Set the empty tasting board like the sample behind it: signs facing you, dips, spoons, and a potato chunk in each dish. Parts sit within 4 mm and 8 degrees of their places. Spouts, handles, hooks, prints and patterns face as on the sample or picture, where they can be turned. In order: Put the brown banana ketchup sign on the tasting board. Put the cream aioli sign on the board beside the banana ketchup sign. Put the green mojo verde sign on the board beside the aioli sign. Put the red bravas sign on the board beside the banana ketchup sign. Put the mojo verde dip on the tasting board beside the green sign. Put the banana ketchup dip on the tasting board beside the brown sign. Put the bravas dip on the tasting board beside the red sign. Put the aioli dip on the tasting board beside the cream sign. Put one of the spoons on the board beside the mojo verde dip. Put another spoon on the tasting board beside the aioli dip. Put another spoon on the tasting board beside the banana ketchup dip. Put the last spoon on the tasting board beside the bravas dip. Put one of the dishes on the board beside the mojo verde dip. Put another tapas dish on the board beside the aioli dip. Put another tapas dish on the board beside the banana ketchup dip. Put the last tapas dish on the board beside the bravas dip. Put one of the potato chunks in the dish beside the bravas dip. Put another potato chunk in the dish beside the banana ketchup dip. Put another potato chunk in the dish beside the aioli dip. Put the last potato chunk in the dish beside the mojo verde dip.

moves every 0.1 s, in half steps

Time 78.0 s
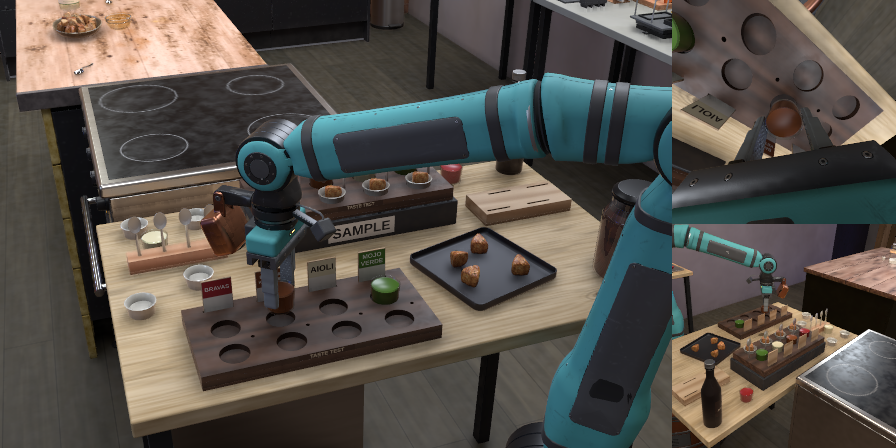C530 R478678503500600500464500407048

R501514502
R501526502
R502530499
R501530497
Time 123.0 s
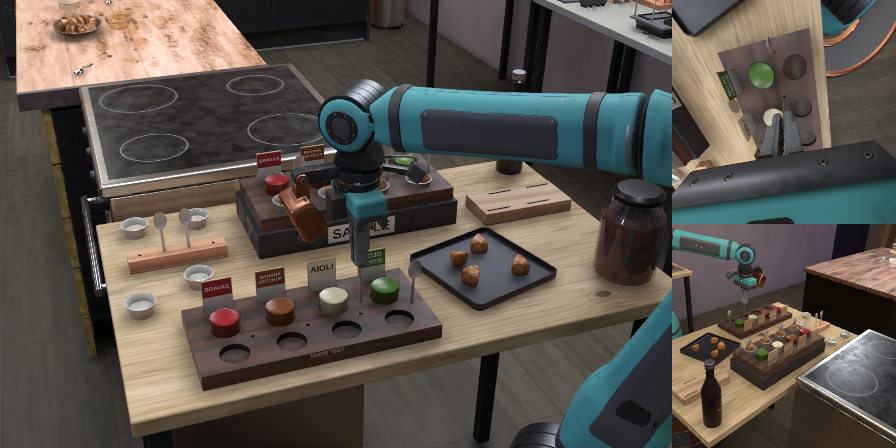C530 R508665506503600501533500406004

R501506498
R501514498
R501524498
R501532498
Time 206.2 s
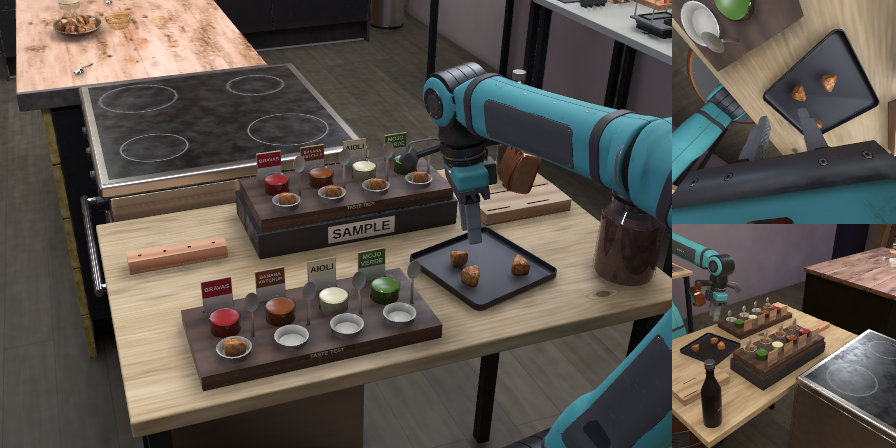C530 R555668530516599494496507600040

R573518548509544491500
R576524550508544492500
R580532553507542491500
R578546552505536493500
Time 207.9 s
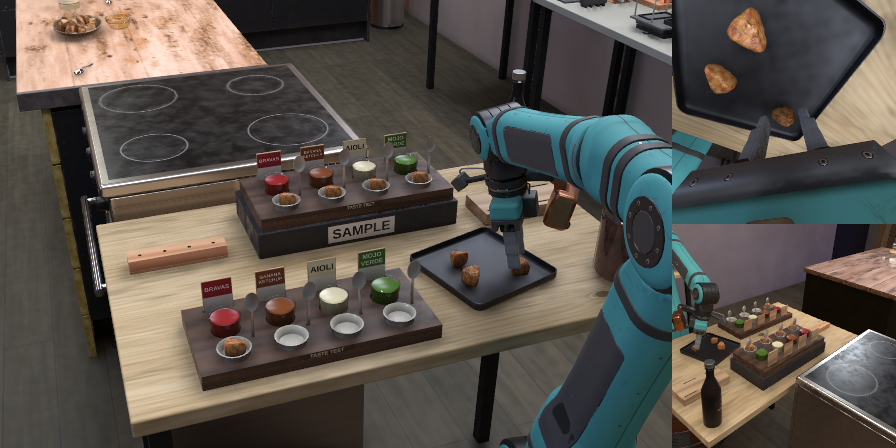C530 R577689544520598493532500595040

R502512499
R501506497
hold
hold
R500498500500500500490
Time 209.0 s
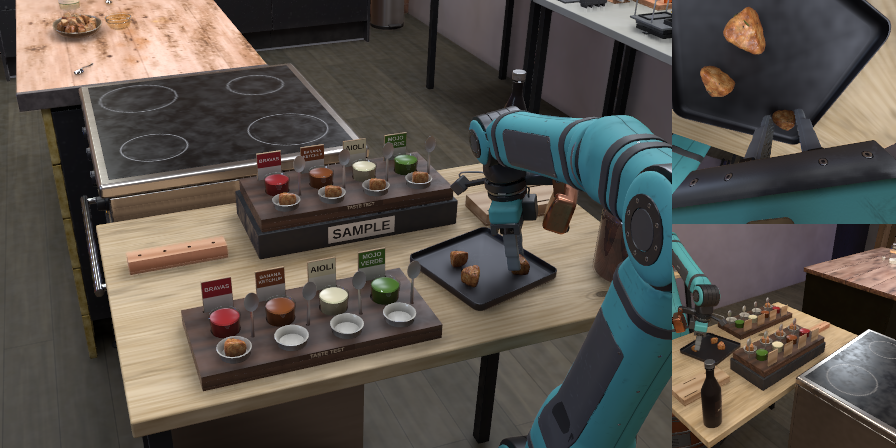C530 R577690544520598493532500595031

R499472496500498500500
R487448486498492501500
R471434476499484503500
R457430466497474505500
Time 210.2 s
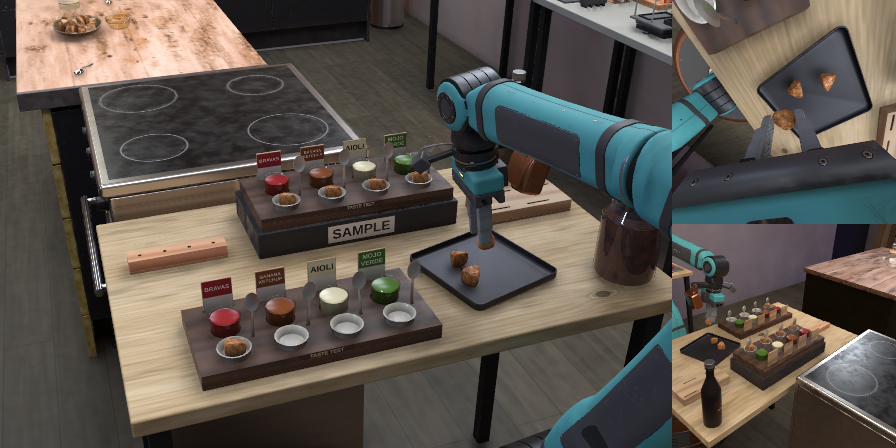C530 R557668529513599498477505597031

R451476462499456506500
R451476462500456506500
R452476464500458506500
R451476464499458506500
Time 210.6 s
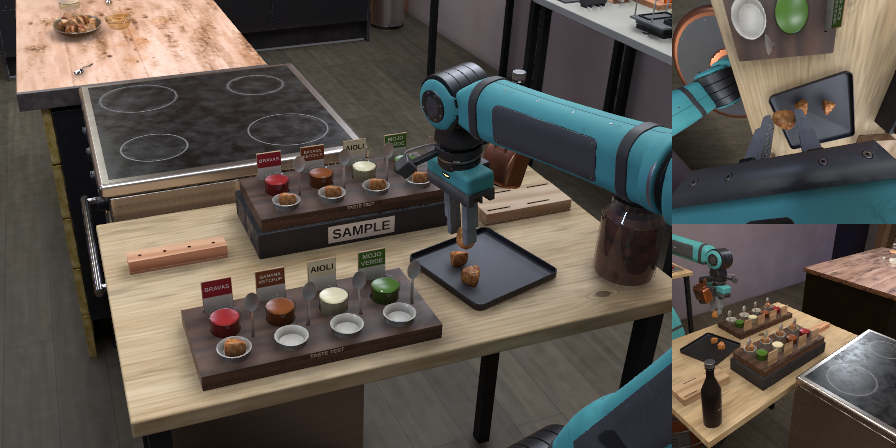C530 R548664522510599502451503587031

R450480463499456506500
R448482462500456507500
R449482461501456506500
R448484462502456504500
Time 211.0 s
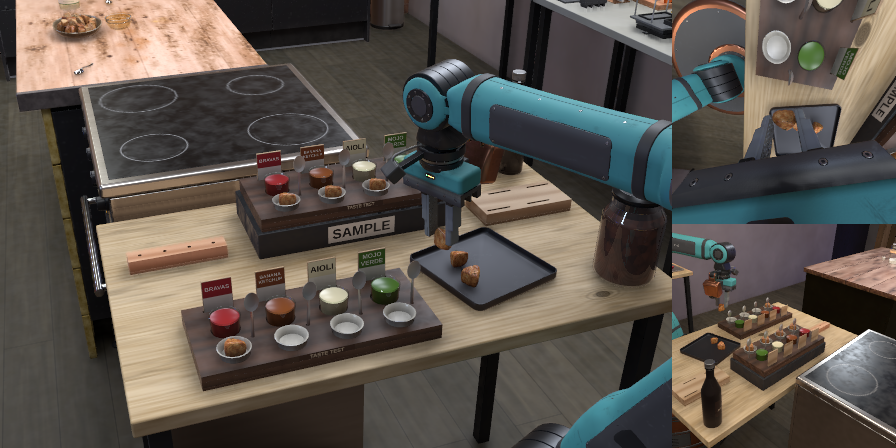C530 R539660515506600504429501571031

R446486463501456504500
R445490463501458504500
R445492464502458503500
R444496462502456503500
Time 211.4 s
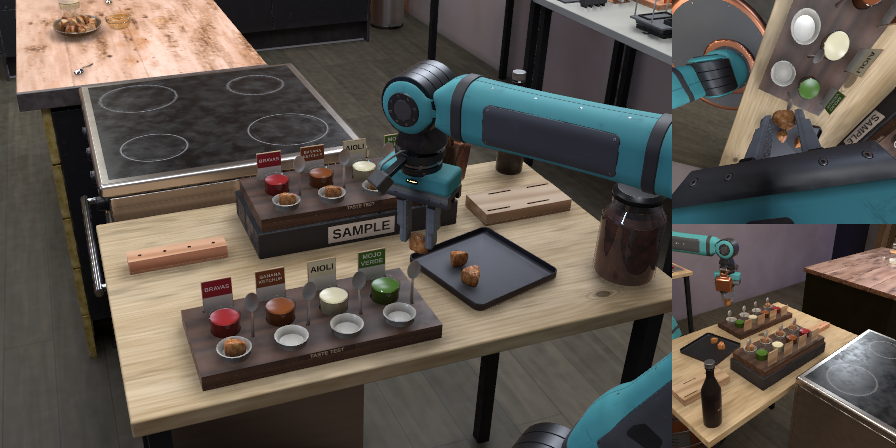C530 R529658508503600507413499549031

R445500462502456503500
R445504462504456503500
R443508464503458503500
R443508463505458503500
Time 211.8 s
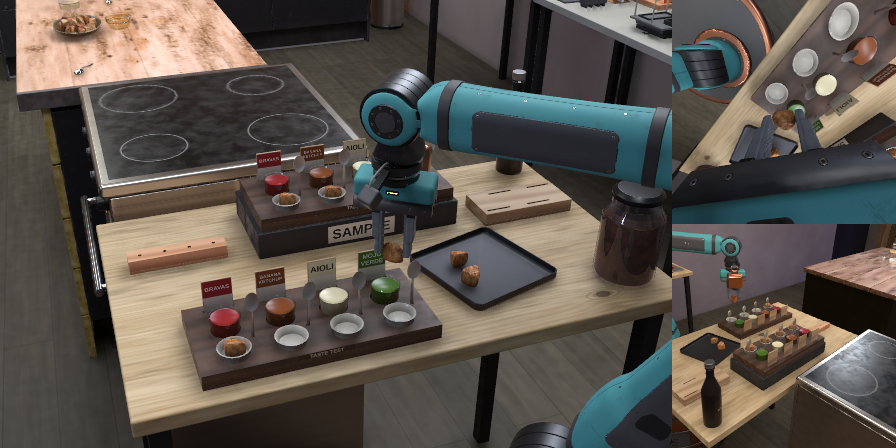C530 R519658502499600510403497523031

R444508464505456503500
R443508463504456501500
R445510465504456502500
R443512465506458502500
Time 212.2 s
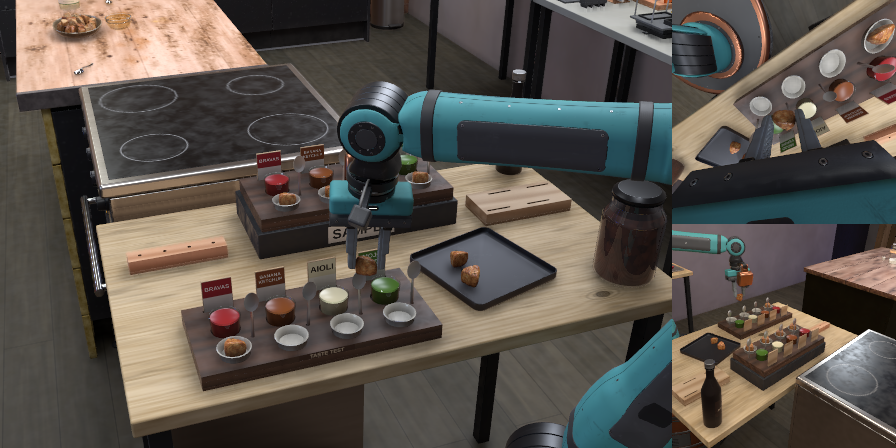C530 R509660495496599512400496495031

R444514467506458500500
R443514467506456501500
R440518471506456499500
R437524473508458500500
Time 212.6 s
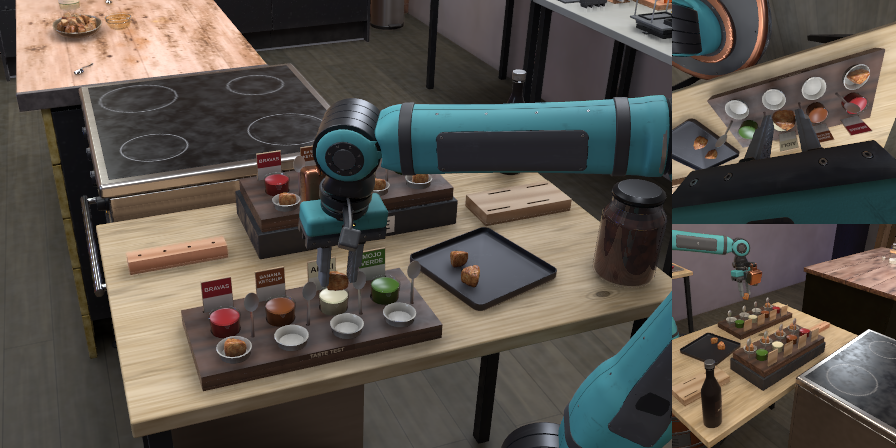C530 R499663490492599515405497468031

R434532477508460501500
R433546485506464500500
R439556492504472500500
R457554499503484499500
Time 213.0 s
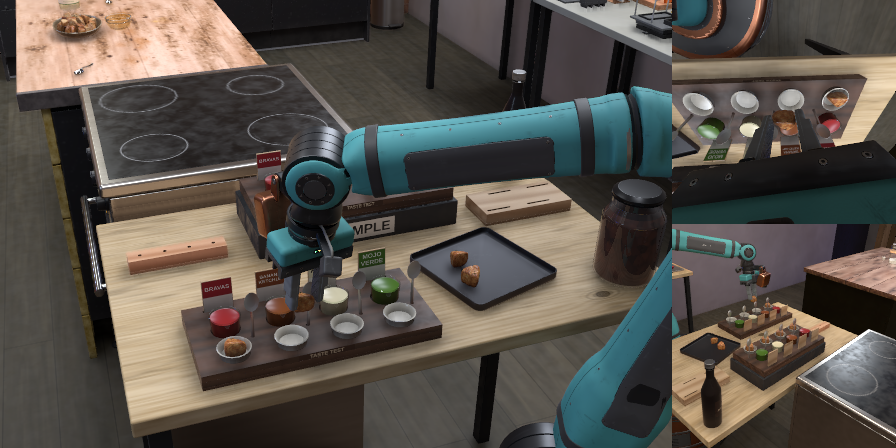C530 R487671487489598517415500447031

R478540501
R494522501
hold
R501500498
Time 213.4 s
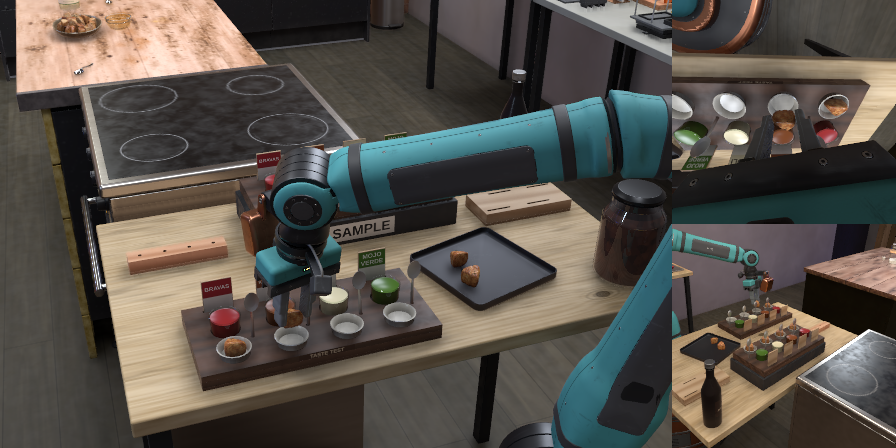C530 R484676487489598517417500445031

hold
hold
R501502498
R501508498500498500500
R502518497
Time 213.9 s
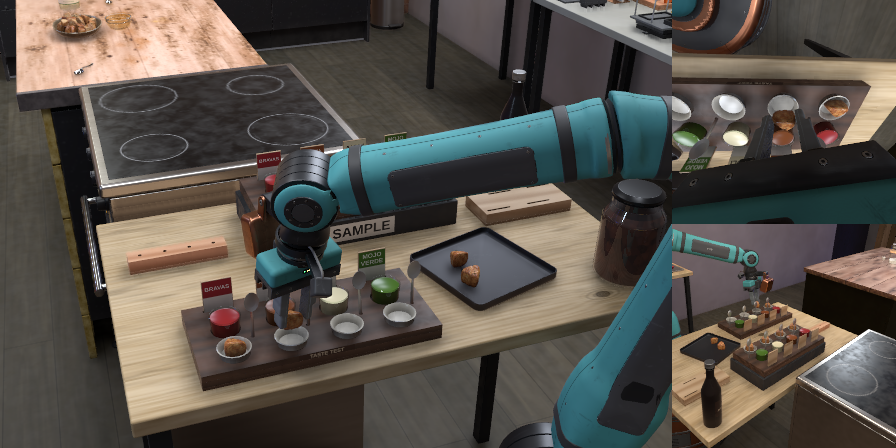C530 R484677487488598517417500444031

R502524497
R502528497
R501528498
R501522498
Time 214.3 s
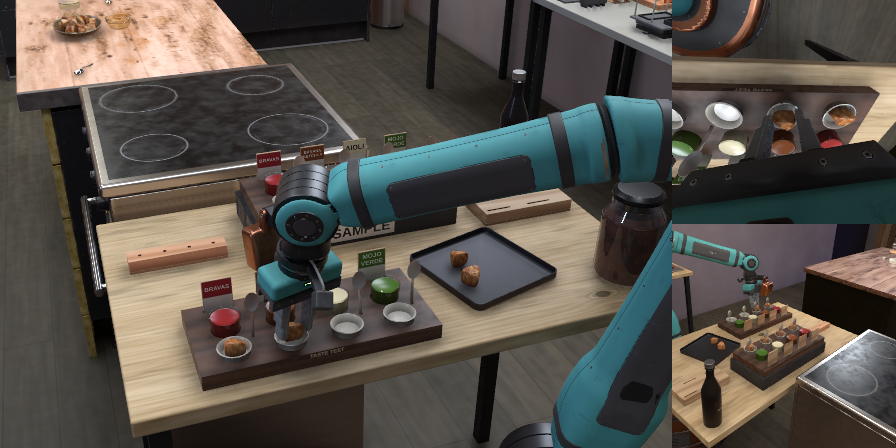C530 R484683487489598517417500444031

R501514498
R501506498
R501502498
hold
hold
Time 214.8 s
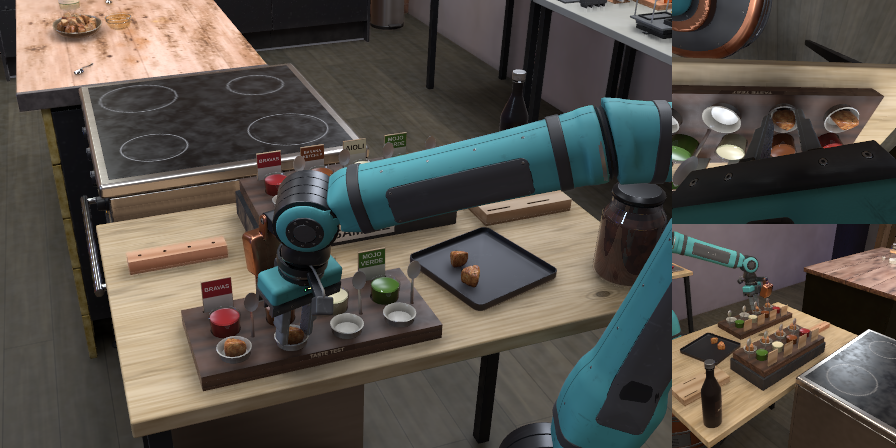C530 R484684487488598517417500444031

R501498498500500500509
hold
hold
hold
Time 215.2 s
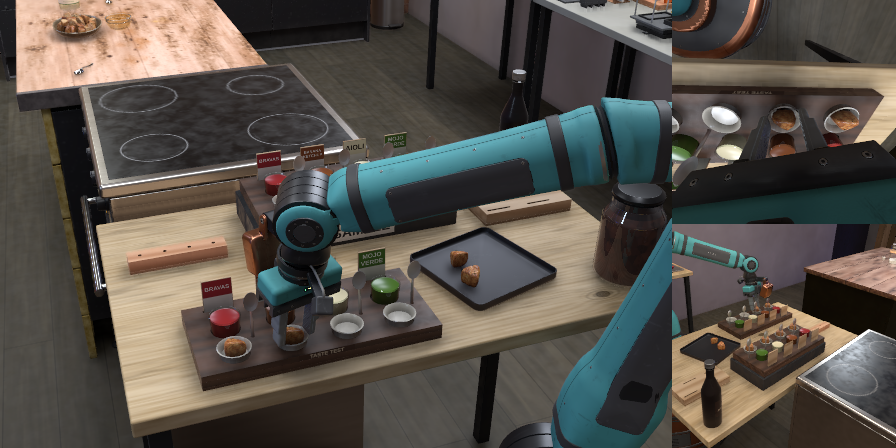C530 R484684487489598517417500444040

hold
hold
R501486498
R503472499
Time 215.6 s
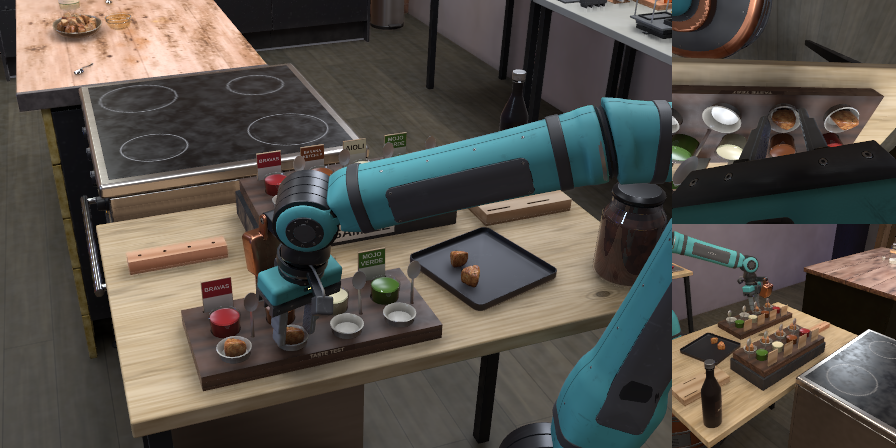C530 R484684487489598517417500444040

R508446498
R518428498
R540416508497502501500
R564420524496502499503
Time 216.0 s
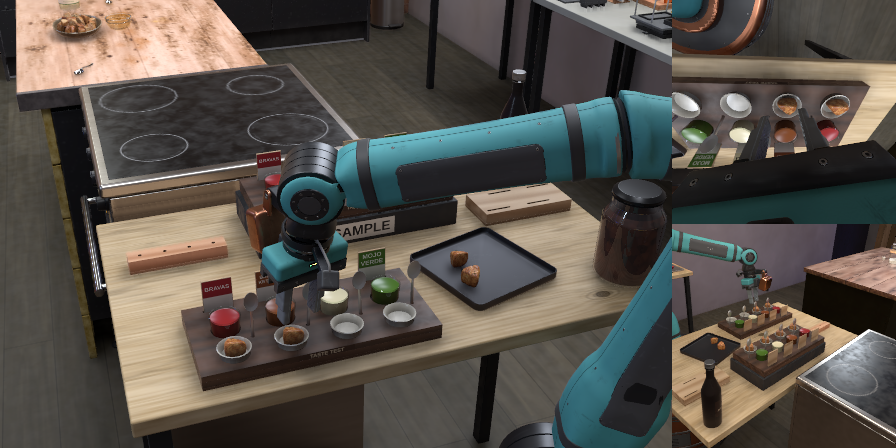C530 R487673487488598517417500444040

R582434546495504497500
R589452564495504497500
R587468574493506496500
R585482579493506496500
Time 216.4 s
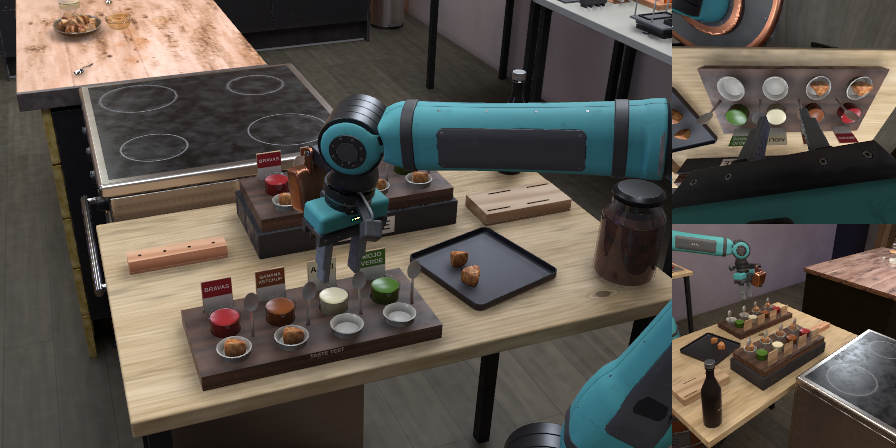C530 R502663498490599513416498446043

R578492578494506494500
R576500578496504495500
R573506575496504495500
R576512576496504495500
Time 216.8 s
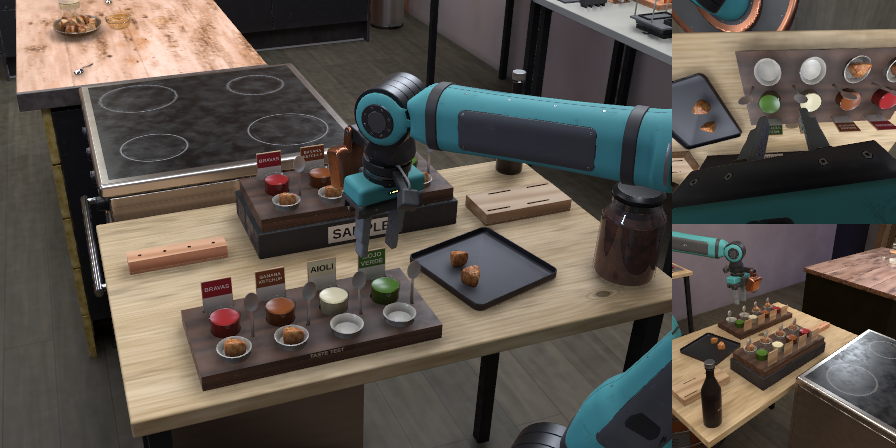C530 R516662512493599509414498449043

R575518577496506495500
R576522580496506495500
R578524582496506495500
R579526583495504493500
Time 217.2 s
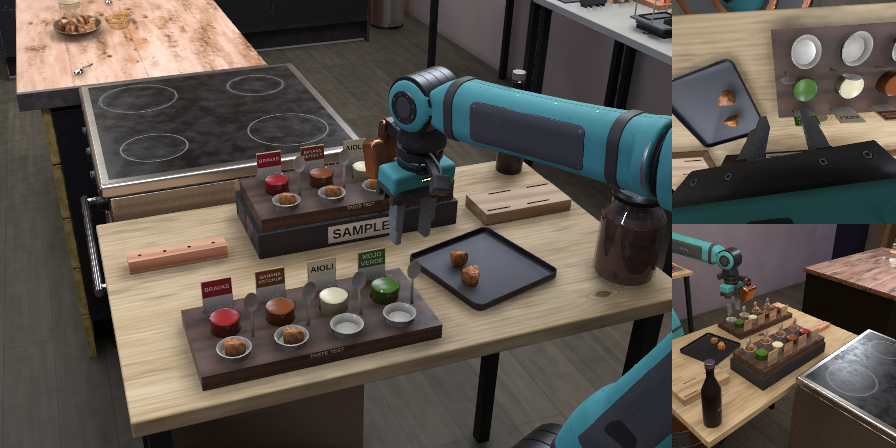C530 R530665526495600505412498452043

R581528586495504493500
R583534586495506493500
R584542585496506495500
R574554575496504495500
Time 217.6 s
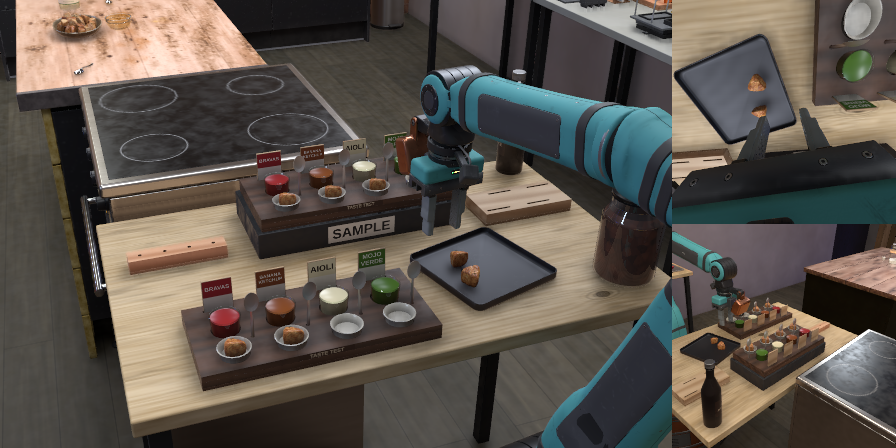C530 R545671541498600501411498455043

R561564560498502495500
R538560539
R522548520
R508528506501500498500
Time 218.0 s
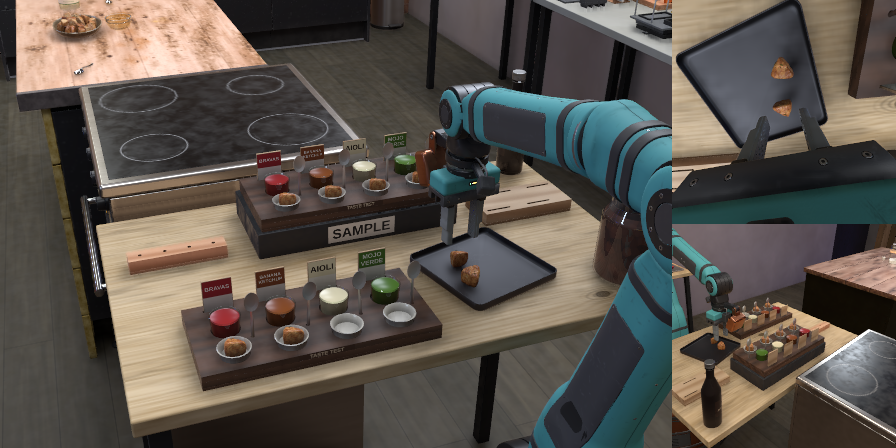C530 R553682550500600500410500456043

hold
hold
hold
R501506498
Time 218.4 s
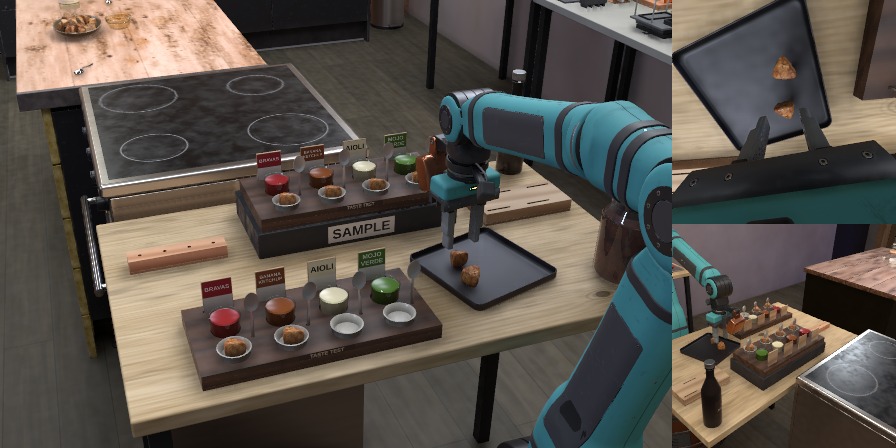C530 R553683550500600500410500456043

R501512498
R501524498
R499530497
R499530497
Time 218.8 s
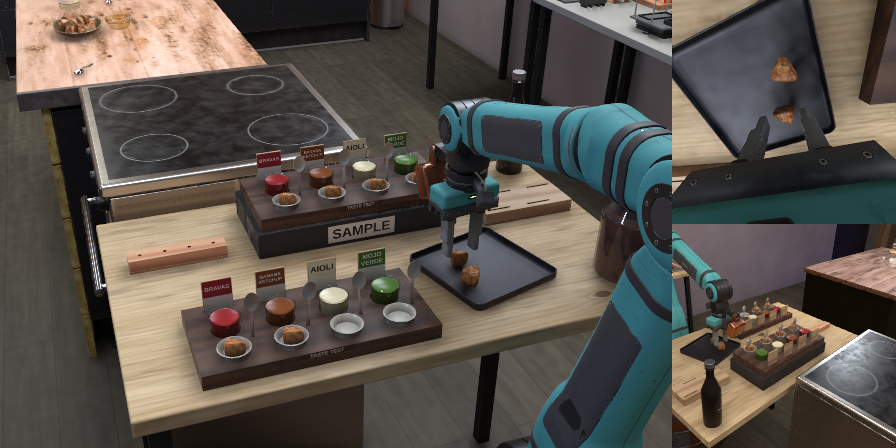C530 R553688550500600500410500456043

R501522498
R501512498
R501506498
hold
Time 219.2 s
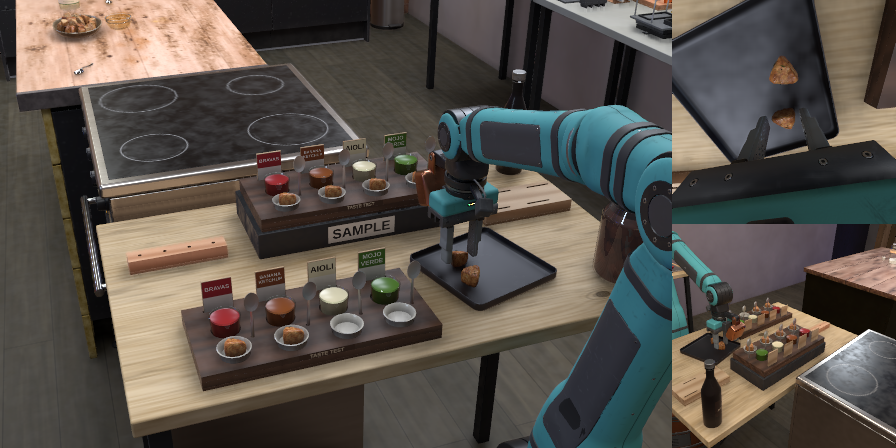C530 R553691550500600500410500456043

hold
R501498498500500500488
hold
hold
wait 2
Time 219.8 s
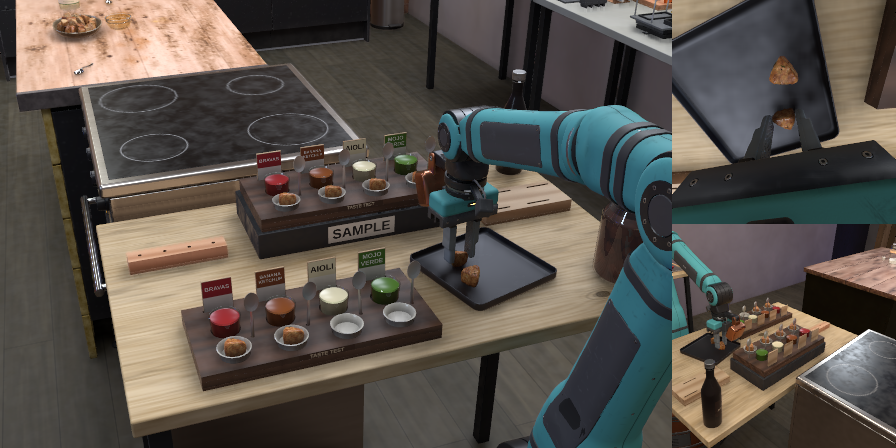C530 R553691550500600500410500456031

hold
R501484498
R498468495
R489442481
R476422463
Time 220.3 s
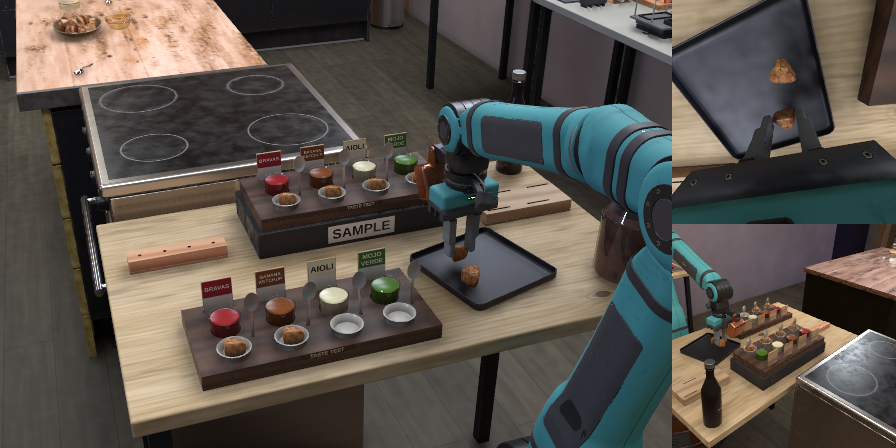C530 R553686549500600500410500456031

R460408445500502500500
R449408428500506500500
R441414415
R437424408499506502500
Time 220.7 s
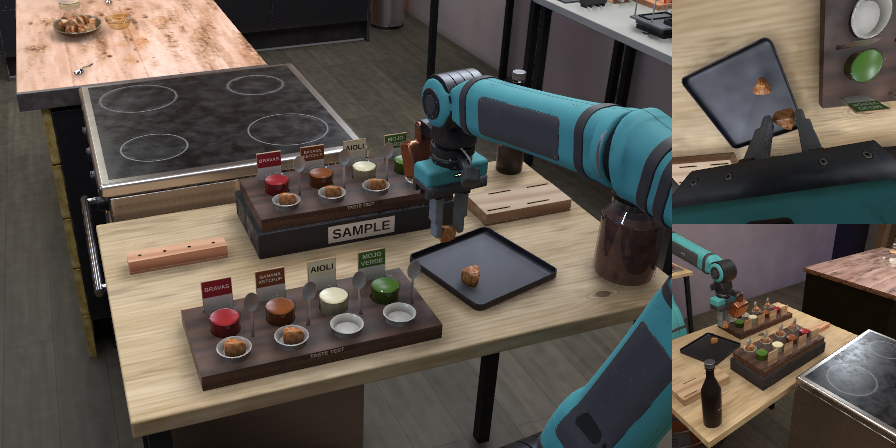C530 R544670537501600501409501458031

R437436402499506502500
R439450402499506502500
R441464402497506501500
R444478404497506501500
